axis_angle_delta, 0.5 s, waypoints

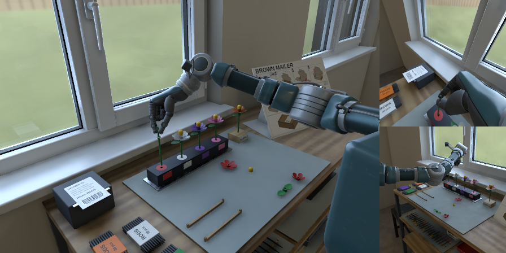R 645 142 986, -36 36 -86, 68 73 2, 0, tips 15 39 125, 16 55 126, 6 45 64, -10 43 57, -22 41 52. Base. Camera -43 375 1329, 82 -40 -42, -45 -89 -3

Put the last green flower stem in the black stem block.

position: 0.1 -0.2 -1.6; rotation: 0.87 -0.49 -0.02 1.1; thumb: 0.1 0.8 -0.2; index: 0.1 -0.8 -0.3; middle: 0.0 0.0 0.0; ring: 0.0 0.0 0.0; little: 0.1 -0.1 0.1
